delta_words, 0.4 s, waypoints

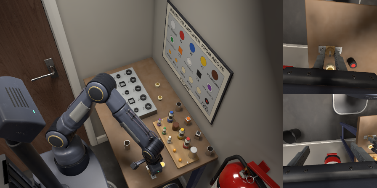R 88 1002 214, 0 100 1, -41 0 91, 110. L 45 1187 460, 0 100 0, -41 0 91, 25. Camera 1224, 0 80 60, 100 0 0

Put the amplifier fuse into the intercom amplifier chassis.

L right 0 tipaway 0 close 7
